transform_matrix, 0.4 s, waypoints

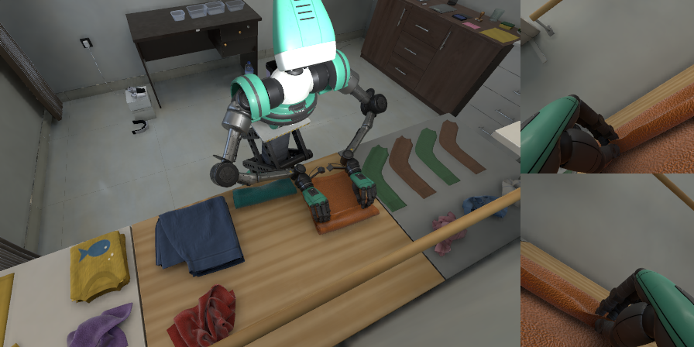R 510 -109 832, 71 -2 -71, 70 -12 70, 0, tips 16 36 124, 22 52 126, 3 52 126, -13 50 122, -28 52 110. L 543 67 833, 68 -22 -70, -70 12 -71, 1, tips 16 -38 124, 22 -54 127, 5 -54 127, -13 -50 122, -29 -52 109. Base. Camera 767 -583 1738, -52 31 -80, 51 86 1
right matrix: 0.102 0.701 0.705 0.510 0.992 -0.120 -0.024 -0.109 0.068 0.702 -0.708 0.832; gripper: 0.000; thumb: 0.016 0.036 0.124; index: 0.022 0.052 0.126; middle: 0.003 0.052 0.126; ring: -0.013 0.050 0.122; little: -0.028 0.052 0.110
left matrix: -0.237 -0.696 0.678 0.543 -0.969 0.117 -0.219 0.067 0.073 -0.708 -0.702 0.833; gripper: 0.001; thumb: 0.016 -0.038 0.124; index: 0.022 -0.054 0.127; middle: 0.005 -0.054 0.127; ring: -0.013 -0.050 0.122; little: -0.029 -0.052 0.109
base: 0.000 0.000 0.000

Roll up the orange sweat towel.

right matrix: 0.118 0.810 0.574 0.498 0.990 -0.139 -0.008 -0.107 0.074 0.569 -0.819 0.836; gripper: 0.046; thumb: 0.014 0.017 0.124; index: 0.021 0.077 0.125; middle: 0.004 0.076 0.125; ring: -0.012 0.075 0.122; little: -0.028 0.077 0.110
left matrix: -0.223 -0.805 0.550 0.531 -0.971 0.136 -0.195 0.070 0.082 -0.577 -0.812 0.836; gripper: 0.045; thumb: 0.015 -0.016 0.124; index: 0.021 -0.077 0.125; middle: 0.004 -0.077 0.125; ring: -0.012 -0.074 0.122; little: -0.028 -0.076 0.109
